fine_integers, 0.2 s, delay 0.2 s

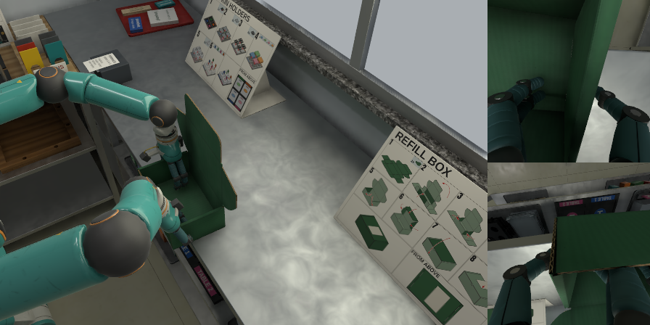R 544 -117 38, 37 4 -93, 5 100 7, 30, tips 0 -24 146, 12 22 146, -12 24 147. L 611 95 21, -1 3 -100, 0 100 3, 73, tips 0 45 145, 12 -45 146, -12 -44 146. Base. Camera 333 -738 948, 37 59 -72, 84 -54 0
54390,-11662,3832,935,27615,782,3011,0,-2428,14562,1152,2231,14648,-1151,2356,14667,61106,9517,2067,35,-31354,-510,7266,0,4504,14526,1152,-4508,14628,-1152,-4437,14624,0,0,0

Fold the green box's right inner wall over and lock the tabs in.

54225,-11671,3726,815,27620,805,2673,0,-2238,14468,1151,2088,14577,-1151,2318,14658,61090,9659,1257,76,-31305,-882,7250,0,4515,14522,1152,-4307,14732,-1152,-4558,14816,-3,3,0
